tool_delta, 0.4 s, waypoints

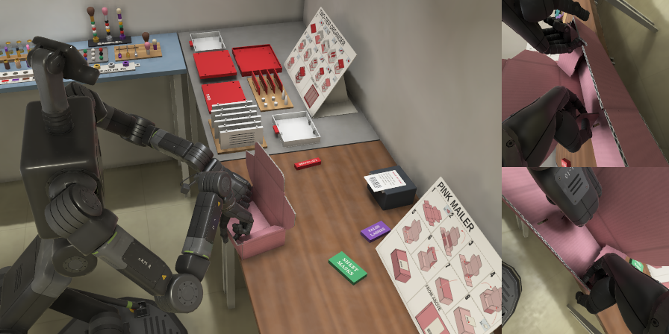R -43 1235 1134, -16 94 -31, 80 31 52, 10, tips 16 26 123, 17 60 122, 7 43 72, -10 40 64, -21 39 58. L -8 1262 1313, 42 83 36, -65 0 76, 0, tips 16 -36 107, 19 -50 108, 6 -45 62, -10 -43 56, -22 -42 51. Base. Camera 2088, 1 65 76, 100 -1 0

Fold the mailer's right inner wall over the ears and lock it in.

R499501501500500500524t499489501i498529503m500501502r500500503l500500501 L506501508499501501500t504480488i504517488m500501501r500500500l500500500 B500500500
